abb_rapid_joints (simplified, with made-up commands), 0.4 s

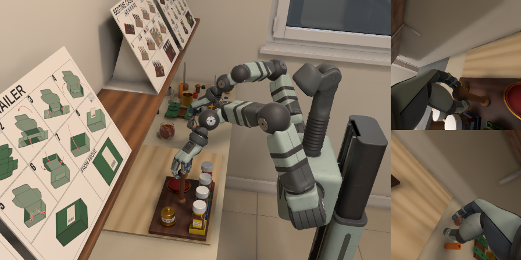R joints 157 50 57 116 77 -11 -23, 462 -266 180, 0 0 -100, 99 -12 0, 14, tips 13 21 104, 13 58 105, 5 37 62, -8 34 55. L joints 156 -10 47 95 72 -40 40, 467 71 162, -1 0 -100, -63 -78 0, 34, tips 13 -16 104, 20 -62 105, 6 -62 105, -9 -34 55. Torso joints 534. Base. Camera 321 1165 977, 9 -86 -51, -99 -14 6
T_ROB_R: MoveAbsJ [156.6,49.7,56.6,116.1,76.7,-10.6,-22.7], v10, fine, tool0;
T_ROB_R: g_MoveTo 14.0;
T_ROB_R: Set_thumb [12.8,20.7,104.3];
T_ROB_R: Set_index [12.8,58.1,105.3];
T_ROB_R: Set_middle [5.2,36.5,61.9];
T_ROB_R: Set_ring [-8.1,33.6,55.2];
T_ROB_L: MoveAbsJ [156.4,-10.3,47.3,95.0,71.6,-39.8,39.9], v10, fine, tool0;
T_ROB_L: g_MoveTo 33.7;
T_ROB_L: Set_thumb [12.9,-16.0,104.5];
T_ROB_L: Set_index [19.9,-62.3,105.1];
T_ROB_L: Set_middle [5.5,-62.3,105.0];
T_ROB_L: Set_ring [-8.7,-33.7,55.4];
Set_torso [534.2];
Set_base [0.0,0.0,0.0];

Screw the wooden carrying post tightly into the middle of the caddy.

T_ROB_R: MoveAbsJ [156.6,49.8,56.7,116.1,76.7,-10.6,-22.7], v10, fine, tool0;
T_ROB_R: Set_thumb [12.7,20.9,104.3];
T_ROB_R: Set_index [12.8,57.4,105.3];
T_ROB_R: Set_middle [5.2,35.9,61.5];
T_ROB_R: Set_ring [-8.1,33.6,55.3];
T_ROB_L: MoveAbsJ [155.7,-12.6,46.1,92.0,73.7,-42.8,41.0], v30, fine, tool0;
T_ROB_L: g_MoveTo 15.1;
T_ROB_L: Set_thumb [12.8,-22.8,103.7];
T_ROB_L: Set_index [20.0,-57.2,105.3];
T_ROB_L: Set_middle [5.6,-57.6,104.5];
T_ROB_L: Set_ring [-8.7,-33.7,55.5];
Set_base [0.1,-0.1,0.0];
